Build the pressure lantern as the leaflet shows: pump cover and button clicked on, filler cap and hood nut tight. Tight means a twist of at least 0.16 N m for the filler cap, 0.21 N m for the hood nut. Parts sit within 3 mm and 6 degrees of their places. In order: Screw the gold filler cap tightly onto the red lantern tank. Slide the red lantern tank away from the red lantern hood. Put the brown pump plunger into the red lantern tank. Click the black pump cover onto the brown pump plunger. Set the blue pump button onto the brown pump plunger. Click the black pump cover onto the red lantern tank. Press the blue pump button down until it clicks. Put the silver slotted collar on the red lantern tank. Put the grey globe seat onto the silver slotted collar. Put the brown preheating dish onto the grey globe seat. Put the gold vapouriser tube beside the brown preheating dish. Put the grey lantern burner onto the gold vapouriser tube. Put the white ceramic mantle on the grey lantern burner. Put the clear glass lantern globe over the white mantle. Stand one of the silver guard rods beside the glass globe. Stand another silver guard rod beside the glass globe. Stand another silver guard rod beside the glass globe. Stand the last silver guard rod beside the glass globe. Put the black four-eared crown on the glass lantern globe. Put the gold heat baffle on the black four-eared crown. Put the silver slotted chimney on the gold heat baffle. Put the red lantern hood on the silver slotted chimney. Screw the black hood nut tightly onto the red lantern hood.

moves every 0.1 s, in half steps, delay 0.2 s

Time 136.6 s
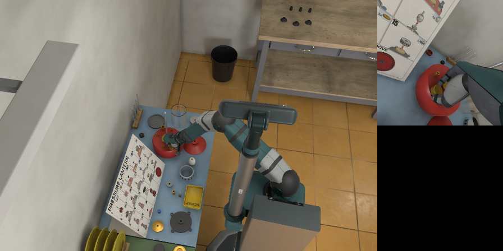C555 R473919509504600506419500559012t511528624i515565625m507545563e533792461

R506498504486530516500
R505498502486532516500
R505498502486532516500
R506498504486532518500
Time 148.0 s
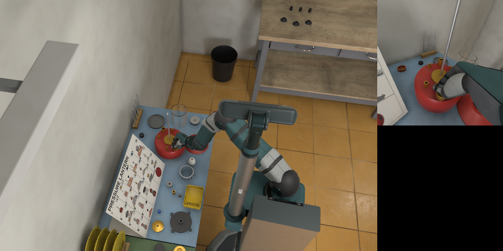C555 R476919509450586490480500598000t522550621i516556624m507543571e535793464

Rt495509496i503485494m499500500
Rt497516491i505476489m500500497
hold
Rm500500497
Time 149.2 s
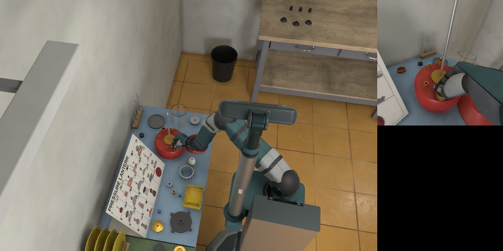C555 R476919509448585491481499598000t522552620i516557625m507544565e535794464

Rt493474504i498516500m500500506
R505500497499500498500t492470504i498516501m500500505
R505502497500498496500t492470502i499514501
R501502502501494493500t495481500i500505500m500500502
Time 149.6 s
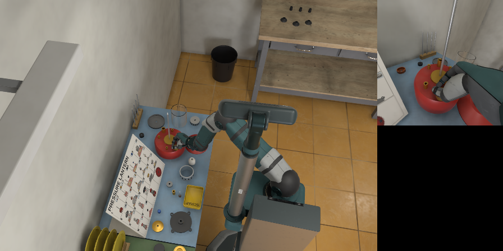C555 R477919509448585491481500598002t521538623i516566624m507543569e535794464

R499502503503490487500t499495500m500500504
R498500501505484482500t501502500
R497498499506478477500
R498496501507474474500
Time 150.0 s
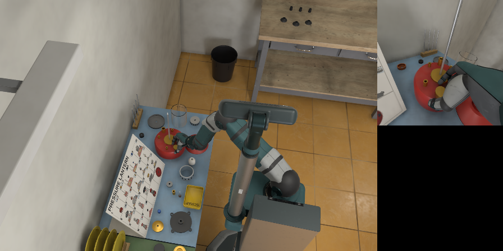C555 R477919509455588489476500597028t514516624i515574625m507543573e535793464

R498496501510472475500
R498496501511470477500
R498498501512470479500
R498498501512470479500
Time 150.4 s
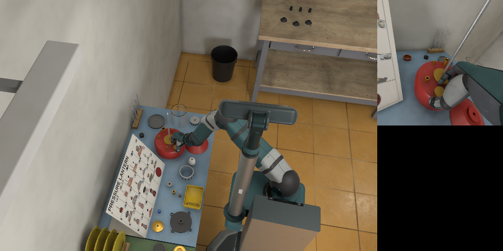C555 R478919509473595488459500591025t515519624i515574625m507543574e536791463

R499500498513470480500
R499498498513470480500
R498498496514468482500
R498498496514468484500
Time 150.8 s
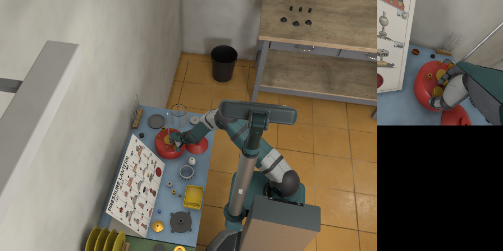C555 R478919509489599493440500580025t515519624i515574625m507543574e535791462

R498500496517468485500
R499500498517470485500
R501500497518470487500
R500500496518470487500
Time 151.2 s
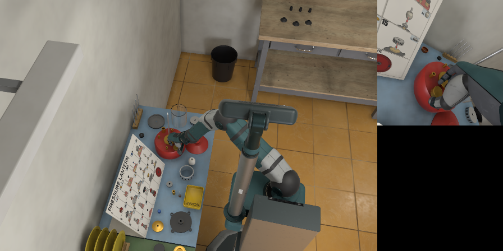C555 R478919509502600503424500565025t515519624i515574625m507543574e535790461

R500500496519470488500
R502500495519470488500
R503502496522470489500
R503502496522470491500
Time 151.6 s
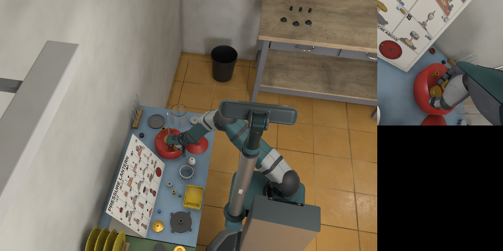C555 R478919509509598517412500547025t515519624i515574625m507543574e534790461

R502500495521474494500
R502500495520478495500
R503500496515484495500
R502502499510490497500
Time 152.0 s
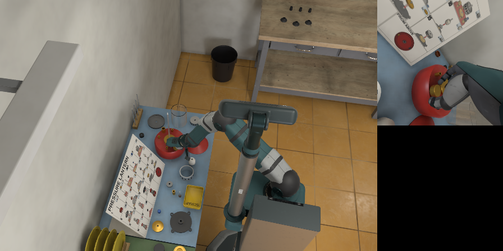C555 R479919509510594534404500528025t515519624i515574625m507543574e533790460

R502500499504496498500
hold
R500500500500500500500
R500500500
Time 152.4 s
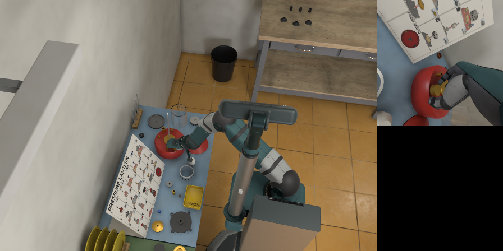C555 R479919509509591540402500522025t515519624i515574625m507543574e533790460

Rt500504501i500497501
hold
Rt500504500i500496500
Rt500505500i500494500
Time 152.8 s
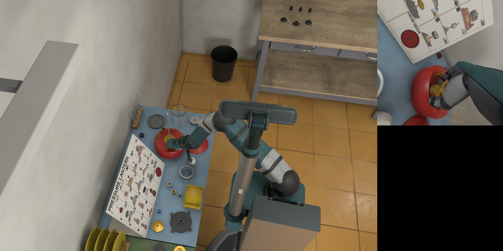C555 R479919509509591540402500522023t515520624i515573625m507543574e533790459

Rt500505500i500494500
hold
Rt500505500i500494500
Rt500505499i500494499
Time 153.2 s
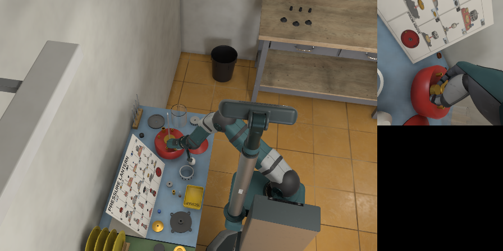C555 R479919509509591540402500522015t516526625i515567626m507543574e533790459

Rt501515496i502485495m500500497
Rt502524492i504476491
Rt502525491i504475490m500500497
R500500500498502501500t502526491i504474490m500500497
R500498500494506501500m500500497
R501498502490512503500m500500497
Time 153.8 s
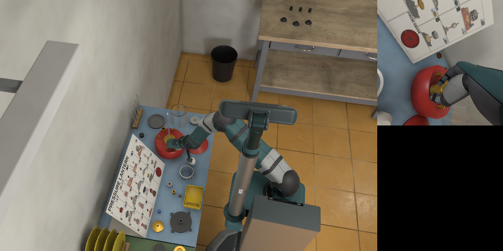C555 R479919509509591539402500522011t516528624i515565625m507543571e533790460

R499498503487516504500m500500497
R500498504483522506500
R500496504479526508500m500500497
R500496504479528508500
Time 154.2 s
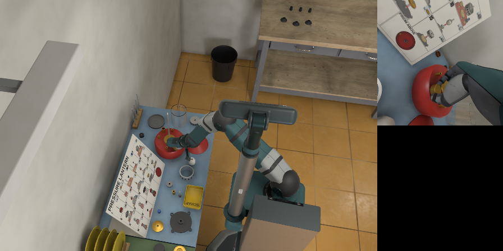C555 R479919509510594531405500531011t514528624i516565625m507543568e533790460

R500496504480528510500t506526491m500500497
R503496505485526510500
R503498505487522509500
R502498504491516504500t510526491m500501499
